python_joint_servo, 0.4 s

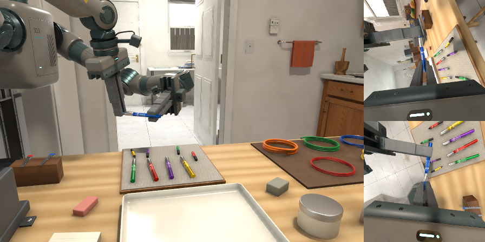R joints -35 118 23 128 106 -51 -112, 469 -342 131, 9 24 -97, -36 -90 -26, 7. L joints 58 -15 -52 51 -75 66 -162, 566 -373 125, -37 -89 -26, 10 24 -97, 10. Torso joints 669. Camera 611 -1061 296, 5 96 -27, 100 -5 0
right.servo_j([-0.609, 2.054, 0.410, 2.229, 1.848, -0.896, -1.954])
right.gripper.move(0.007)
left.servo_j([1.010, -0.260, -0.908, 0.892, -1.303, 1.160, -2.836])
left.gripper.move(0.010)
torso.move(0.669)

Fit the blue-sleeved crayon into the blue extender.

right.servo_j([-0.603, 2.052, 0.408, 2.238, 1.849, -0.898, -1.947])
right.gripper.move(0.000)
left.servo_j([1.012, -0.262, -0.907, 0.887, -1.302, 1.161, -2.836])
left.gripper.move(0.000)
